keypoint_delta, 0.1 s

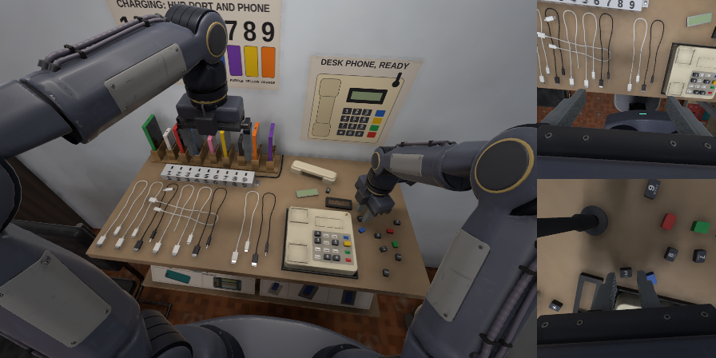R 288 616 403, 0 100 0, 23 0 -97, 28. L -104 344 382, 0 100 0, 99 0 -12, 110. Base. Camera 1512, 0 75 66, 100 0 0

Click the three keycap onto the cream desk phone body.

R499515501500500500500500500 L500500501 B500500500
